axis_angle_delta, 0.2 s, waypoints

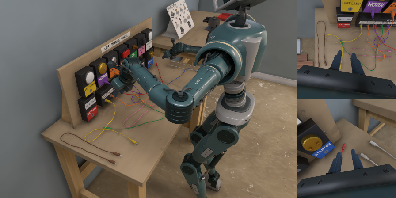R 556 -405 105, 67 -38 -64, -52 -86 -3, 28. L 444 366 274, 48 -12 -87, -25 -97 0, 28. Base. Camera -104 1069 882, 39 -71 -59, -88 -48 -1

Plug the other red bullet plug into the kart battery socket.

right position: 0.0 0.1 0.0; rotation: -0.99 0.00 -0.15 0.1
left position: 0.0 0.1 0.0; rotation: -0.98 -0.04 -0.20 0.1
base: 0.0 -1.0 -0.1
